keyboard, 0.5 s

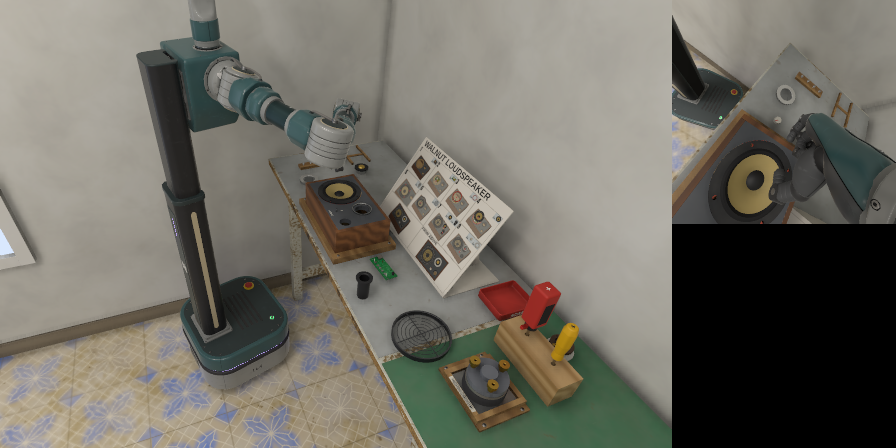R 20 752 1236, 12 94 -32, -35 34 88, 28, tips 16 17 107, 16 78 109, 6 44 74, -10 40 66, -21 39 60. Base. Camera 898, 2 62 79, 100 -3 0

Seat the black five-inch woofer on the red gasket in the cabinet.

> f19 s5 i10 j3 x12 thumb 0 -2 -2 index 1 1 -2 middle 0 0 1 ring 0 0 1 little 0 0 1
